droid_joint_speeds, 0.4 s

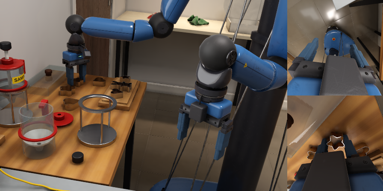R joints 16 16 78 0 -94 47, 515 -344 21, 0 0 -100, -89 -45 0, 48. L joints 17 -11 125 0 -114 8, 339 296 110, 0 0 -100, 42 -91 0, 94. Torso joints 737. Base. Camera 715 796 507, -36 -83 -42, -93 37 8

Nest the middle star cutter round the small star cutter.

[0.00, -0.08, 0.37, 0.00, -0.29, -0.09, 0.54, 0.00, 0.00, 0.00, 0.00, 0.00, 0.00, 0.00, 0.000, 0.000, 0.000, 0.000]
